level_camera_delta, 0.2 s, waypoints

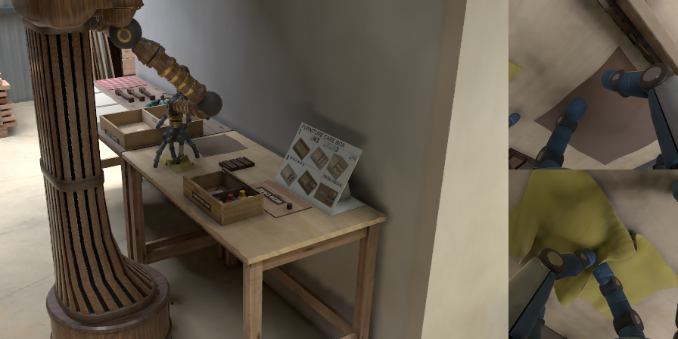R -373 1175 2908, -1 100 0, -57 0 82, 1, tips 0 -10 180, 115 0 177, 0 11 180, -116 0 177. L -363 1082 3172, 0 100 0, -54 0 84, 31, tips 0 26 179, 146 0 157, 0 -25 178, -146 0 157. Base. Camera 2045, 0 39 92, 100 -1 0

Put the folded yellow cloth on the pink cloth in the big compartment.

R500491499500500500499t500508496i501500500m500489494r500500500 L500500500500500500501t500500499i500500500m500500500r500500500 B500500500
